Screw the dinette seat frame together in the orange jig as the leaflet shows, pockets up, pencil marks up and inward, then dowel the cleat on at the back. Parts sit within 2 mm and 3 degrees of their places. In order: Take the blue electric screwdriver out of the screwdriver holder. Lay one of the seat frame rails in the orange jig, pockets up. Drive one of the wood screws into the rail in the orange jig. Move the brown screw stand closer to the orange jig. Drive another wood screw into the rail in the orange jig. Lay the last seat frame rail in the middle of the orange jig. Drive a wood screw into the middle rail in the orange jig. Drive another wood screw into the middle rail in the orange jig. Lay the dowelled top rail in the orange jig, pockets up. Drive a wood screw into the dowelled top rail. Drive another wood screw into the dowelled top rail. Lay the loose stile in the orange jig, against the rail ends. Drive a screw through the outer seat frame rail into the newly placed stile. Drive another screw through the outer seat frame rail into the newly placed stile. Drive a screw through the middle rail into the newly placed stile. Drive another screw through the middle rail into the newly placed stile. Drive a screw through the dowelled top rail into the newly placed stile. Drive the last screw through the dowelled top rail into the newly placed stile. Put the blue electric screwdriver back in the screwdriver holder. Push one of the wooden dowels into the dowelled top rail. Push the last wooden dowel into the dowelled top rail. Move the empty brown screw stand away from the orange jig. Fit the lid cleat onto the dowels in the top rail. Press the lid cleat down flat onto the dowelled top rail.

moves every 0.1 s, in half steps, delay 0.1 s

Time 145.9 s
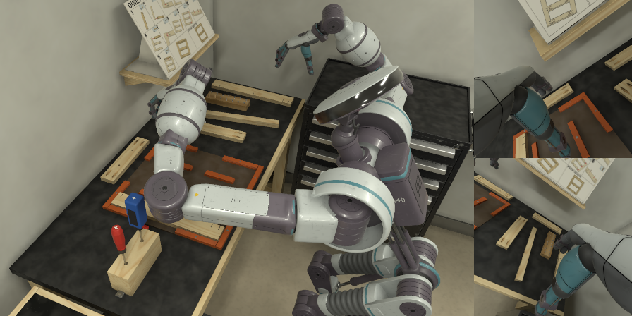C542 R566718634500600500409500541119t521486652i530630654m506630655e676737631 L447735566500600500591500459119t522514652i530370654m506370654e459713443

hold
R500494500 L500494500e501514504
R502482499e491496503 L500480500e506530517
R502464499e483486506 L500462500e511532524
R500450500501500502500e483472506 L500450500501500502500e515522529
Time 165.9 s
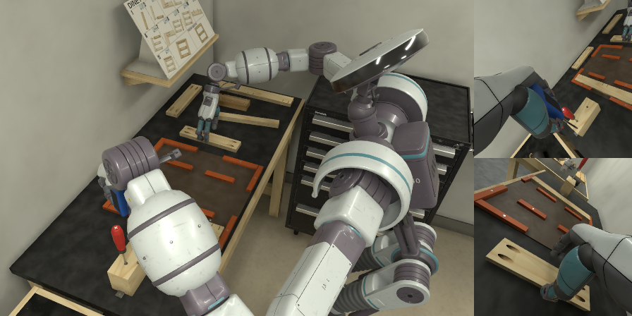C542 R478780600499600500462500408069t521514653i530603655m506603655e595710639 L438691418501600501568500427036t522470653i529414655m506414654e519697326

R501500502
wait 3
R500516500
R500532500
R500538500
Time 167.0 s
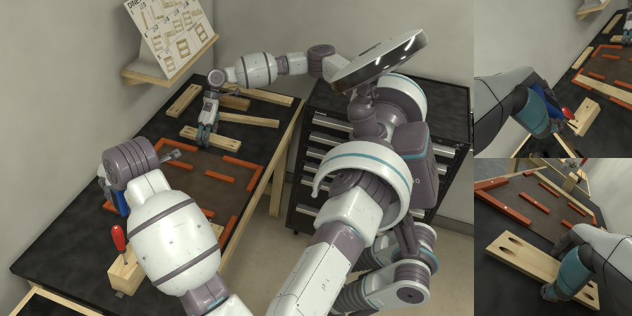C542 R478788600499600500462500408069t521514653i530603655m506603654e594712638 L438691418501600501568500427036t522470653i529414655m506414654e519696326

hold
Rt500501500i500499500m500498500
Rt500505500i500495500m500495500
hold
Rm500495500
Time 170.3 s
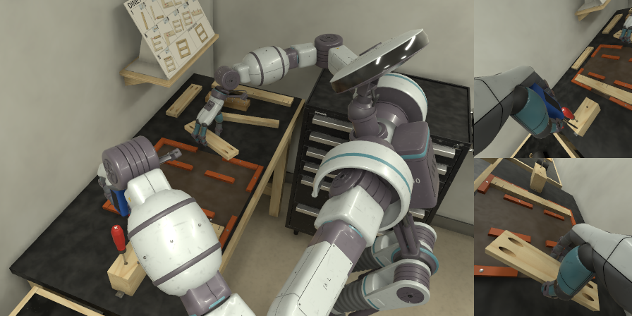C542 R480770572501600501423501436052t522518653i530590655m506591654e599702641 L438691418501600501568500427036t522470653i529414655m506414654e519696326

R508508404499548503500e471518491
R511508402501546502500
R513506395501548502500
R516504390500550500500
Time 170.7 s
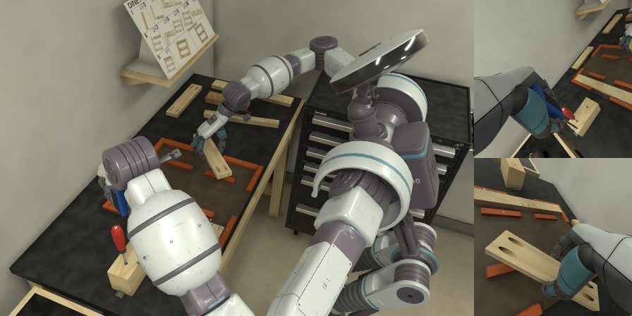C542 R483772549500600500405500470052t522518653i530590655m506591654e591707638 L438691418501600501568500427036t522470653i529414655m506414654e519696326

R521502388500552500500
R532498388501552502500
R544494393501550502500e399540445
R555492404503548501500e397534437
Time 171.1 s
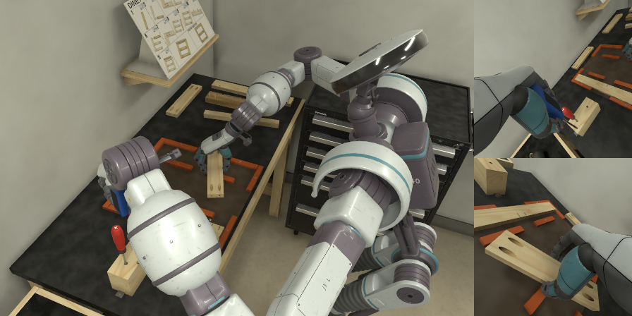C542 R488772529500600498400500502052t522518653i530590655m506591654e573716629 L438691418501600501568500427036t522470653i529414655m506414654e519696326

R562492418502542499500e407534436
R559500434502534499500e424538442
R548516455504524499500e446536451
R532532471503516497500e468536465
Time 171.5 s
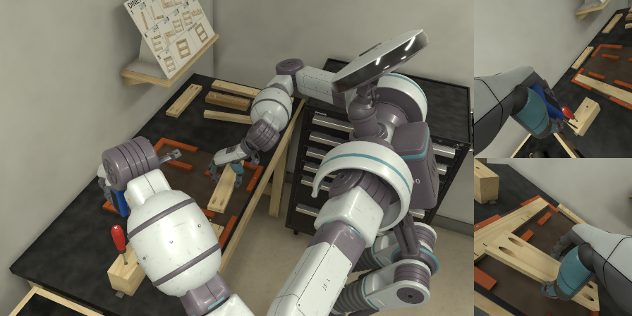C542 R500771514499600498405499530052t522518653i530590655m506591654e558723618 L438691418501600501568500427036t522470653i529414655m506414654e519696326

R516540486e489530481
R507536495e499522492
Rt501537491m501486496e501510497
R500504500
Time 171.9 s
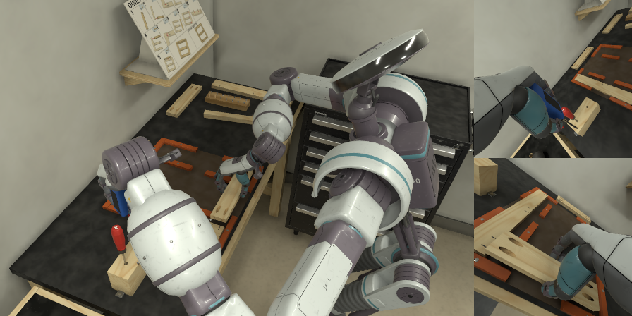C542 R504778511500600499406501535052t522518653i530590655m506591654e557728615 L438691418501600501568500427036t522470653i529414655m506414654e519696326

hold
hold
R500508500500502500500
R497518499500504500500
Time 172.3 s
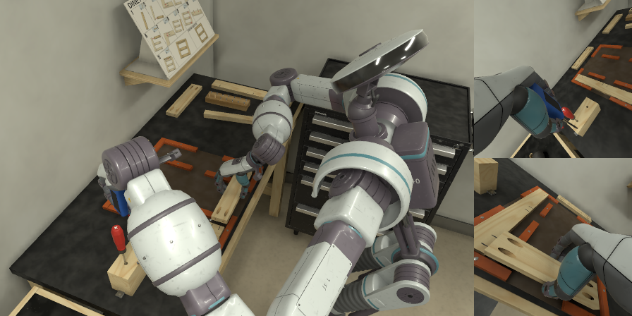C542 R503778511500600499406501534052t521518653i530590655m507591655e557729615 L438691418501600501568500427036t522470653i529414655m506414654e519696326

R497524499
R497524499502502499500
R499522496t503537492e496506495
R498520494500500500500e496504495
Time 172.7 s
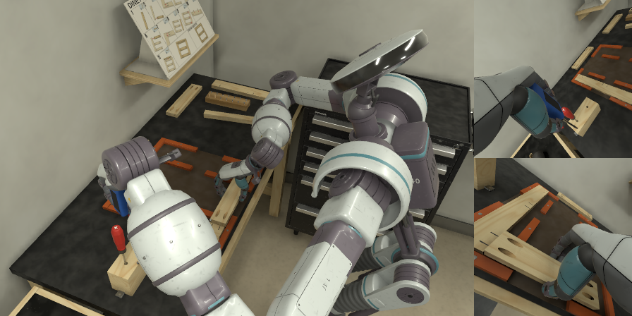C542 R503784511501600500407501536052t521518653i531590655m507591655e556732613 L438691418501600501568500427036t522470653i529414655m506414654e519696326

hold
R501504497
hold
hold
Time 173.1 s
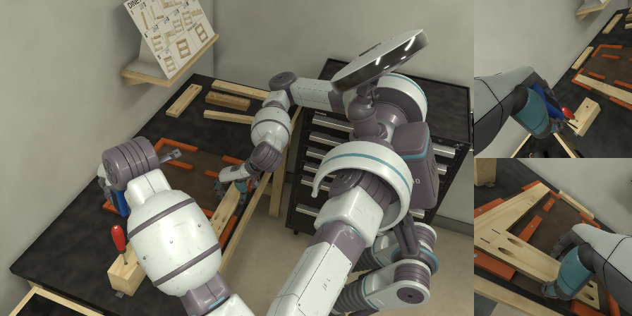C542 R503785510500600500407500536053t521518653i530590655m506591655e556732613 L438691418501600501568500427036t522470653i529414655m506414654e519696326

R500502500t502528495i499482496m500489497
Rt501510499i500494499m500496499
Rt500499500i500501500m500501500
hold
Ri500501500m500501500
Rt500500499i500501500m500501500
Rt500498500i500503500m500503500
Rt500496500i500508500m500508500
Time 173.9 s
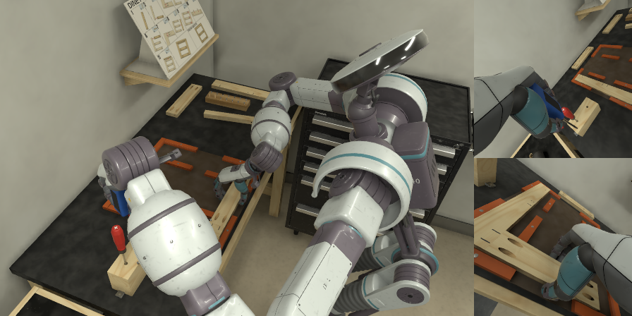C542 R503785510500600500407500536057t521515653i530592654m506593655e556732613 L438691418501600501568500427036t522470653i529414655m506414654e519696326

Rt500494500i500513500m500513500
Rt500498500i500514500m500512500
Ri499511500m499509500
Rt501502500i499504500
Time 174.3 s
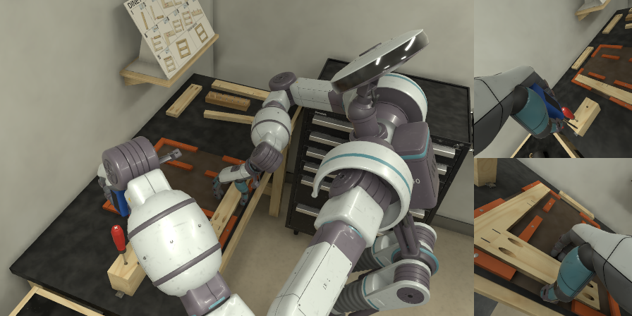C542 R503786510500600500407500536075t521511653i530607655m506605654e556732613 L438691418501600501568500427036t522470653i529414655m506414654e519696326

Ri500497500
Ri500495500
Rt500501500m500501500
Ri500498500m499500500
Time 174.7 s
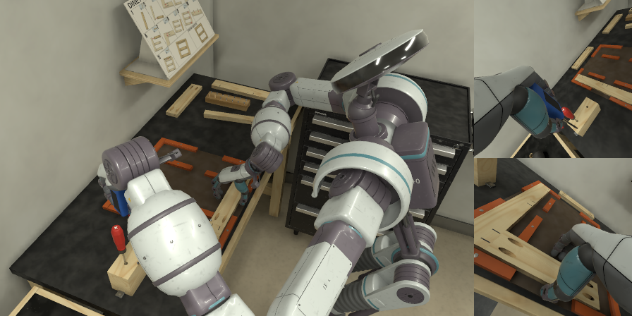C542 R503786510501600500407500536072t522513653i530604655m506607654e556732613 L438691418501600501568500427036t522470653i529414655m506414654e519696326

R500496500m500499500
R500476500i500499500m500498500
R500450500m500497500
R501434502m500497500e487466505
